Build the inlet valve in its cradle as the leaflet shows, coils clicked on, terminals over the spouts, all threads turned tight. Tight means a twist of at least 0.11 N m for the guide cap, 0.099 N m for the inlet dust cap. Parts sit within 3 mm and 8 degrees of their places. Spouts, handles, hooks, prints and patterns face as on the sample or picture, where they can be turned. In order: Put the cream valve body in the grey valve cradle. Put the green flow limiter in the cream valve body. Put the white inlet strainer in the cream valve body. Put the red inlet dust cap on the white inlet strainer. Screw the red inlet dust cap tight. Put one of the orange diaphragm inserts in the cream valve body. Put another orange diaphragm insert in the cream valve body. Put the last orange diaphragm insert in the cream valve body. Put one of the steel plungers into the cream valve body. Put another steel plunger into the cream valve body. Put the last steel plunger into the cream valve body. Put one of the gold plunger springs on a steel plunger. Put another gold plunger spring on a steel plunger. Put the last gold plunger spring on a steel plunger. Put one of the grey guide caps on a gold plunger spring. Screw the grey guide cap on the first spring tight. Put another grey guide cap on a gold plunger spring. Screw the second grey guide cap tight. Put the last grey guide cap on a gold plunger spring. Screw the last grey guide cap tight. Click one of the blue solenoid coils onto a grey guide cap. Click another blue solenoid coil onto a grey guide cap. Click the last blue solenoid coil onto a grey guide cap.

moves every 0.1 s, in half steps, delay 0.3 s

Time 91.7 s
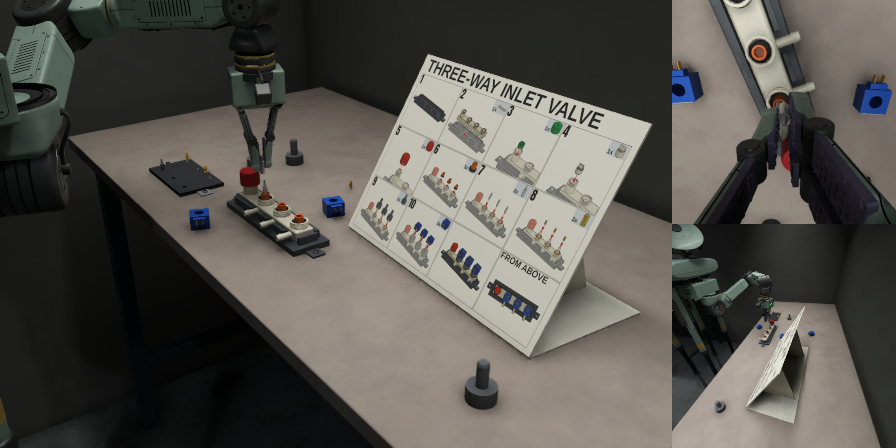C526 R472609529499600500403500475006e388557559

R501516496
hold
R500500500500498500500
hold
hold
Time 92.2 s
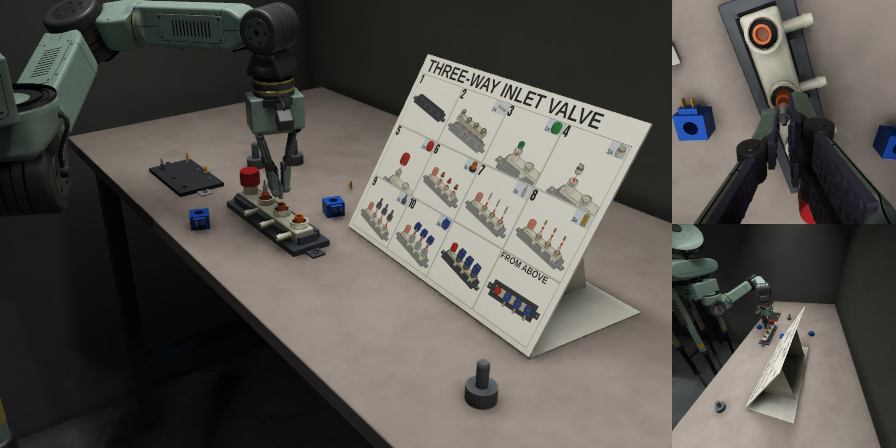C526 R476615525500600500404500473006e394561561

R499506502
R499512502
R500514500
R500514500
R500512500
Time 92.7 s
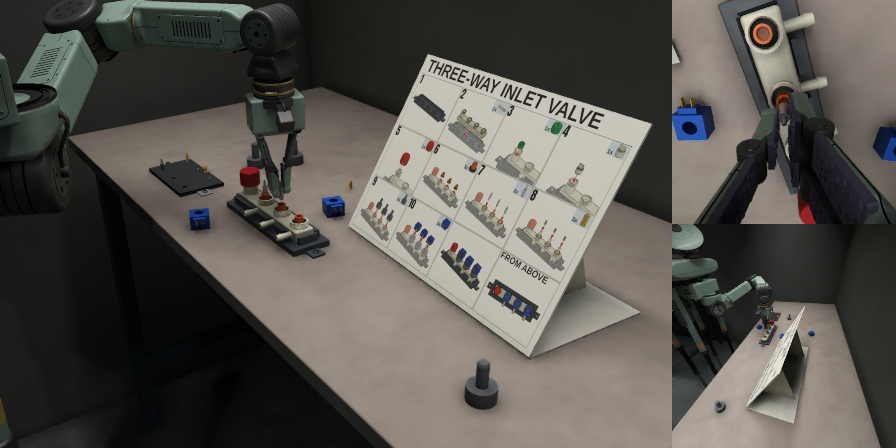C526 R476617525500600500404500472006e394561561

R500508500
R500506500
R500504500500500500510
R500502500500500500508
hold
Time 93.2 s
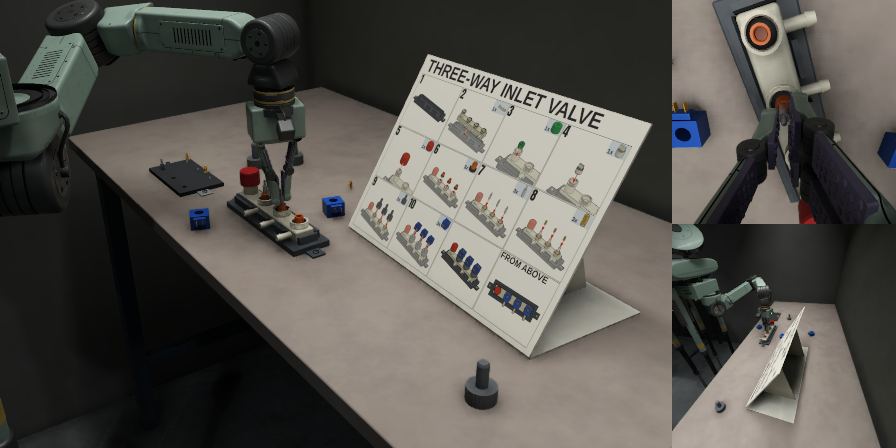C526 R476619525500600500404500472006e394562561

hold
hold
hold
R500470500
R496444505500500500505
R472446530500496500500
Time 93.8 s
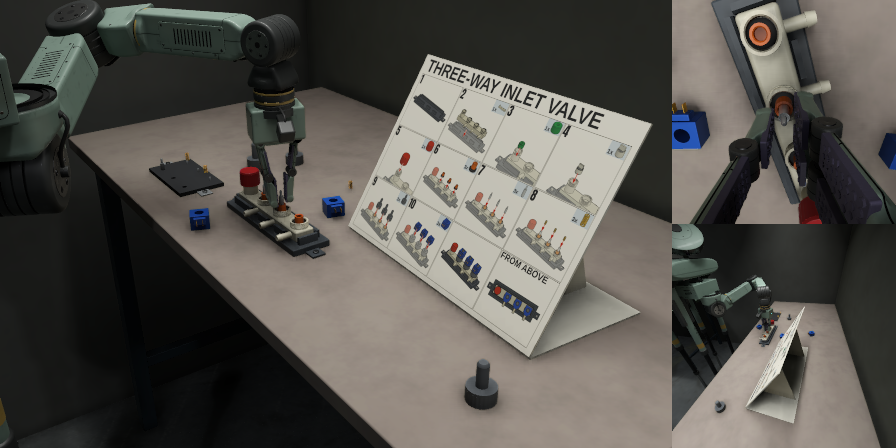C526 R476620525500600500404500472015e394562561

R446468557500492500500
R429484574500492500500
R424492582500490500500
R424498582499490502500
R421502583499490502500
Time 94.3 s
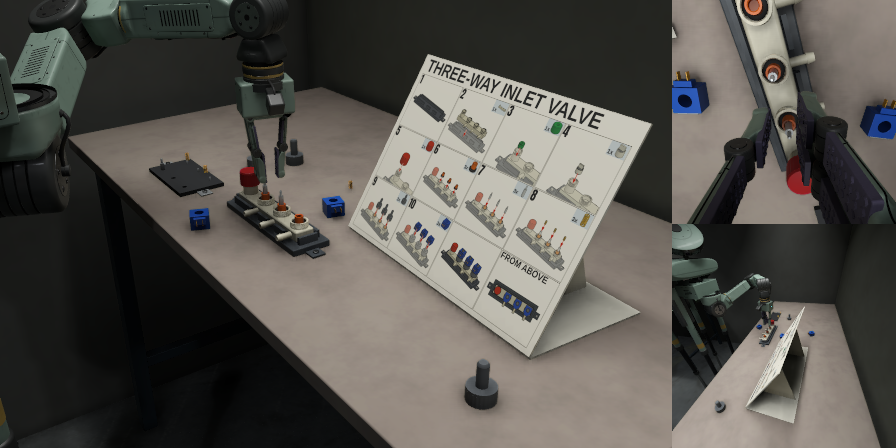C526 R468610533500600500405500468020e380561560

R421504583500490500500
R421504583502490501500e423514473
R423506584501490503500e427486461
R423510584501488503500e436484461
R424512582502488501500e444506468
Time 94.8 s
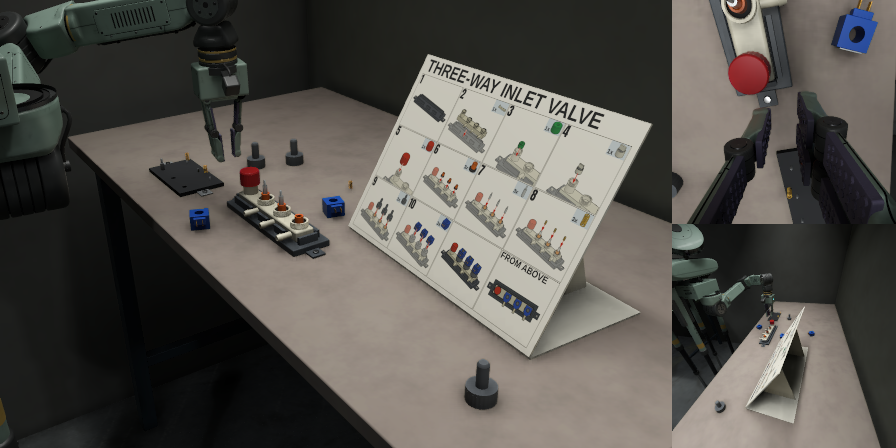C526 R447609555501600499408501460020e357567555

R424514582500490500500e452520475
R422520581500490500500
R424524580502490501500
R430532576502490501500
R441538565501492503500
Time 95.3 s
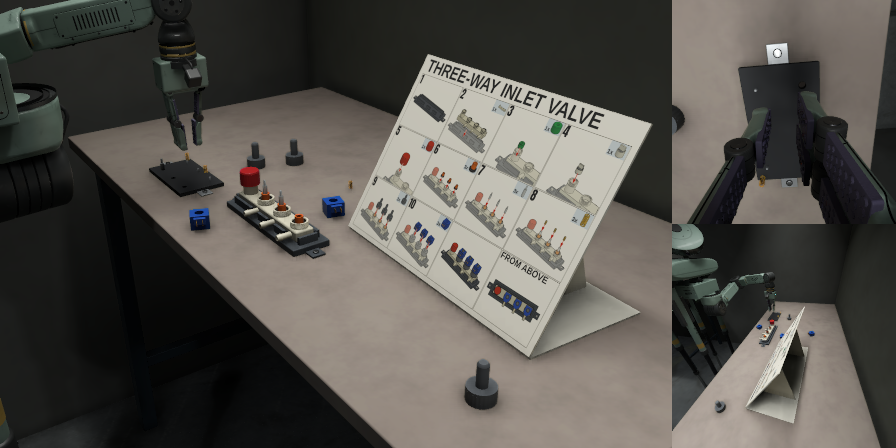C526 R427612577501600499413500451020e342569546

R460538543
R484530520502498501500
R495518507
hold
hold
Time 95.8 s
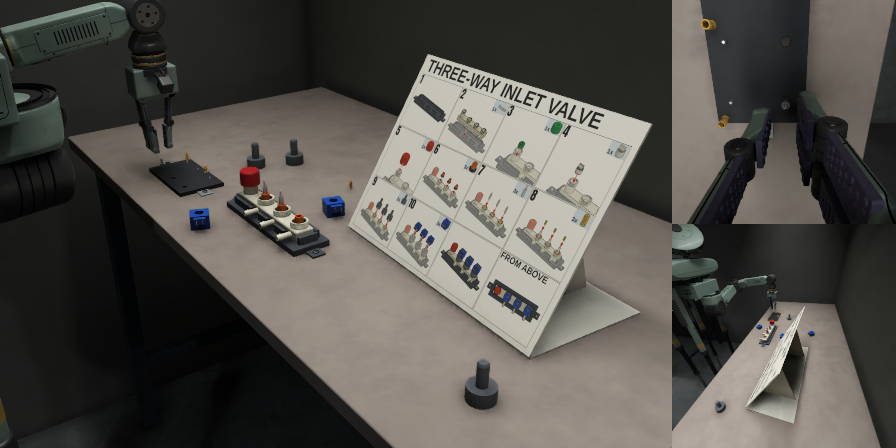C526 R411621593500600499416500445020e337575544

hold
R501514498
R501526498
R500534500
R500530500
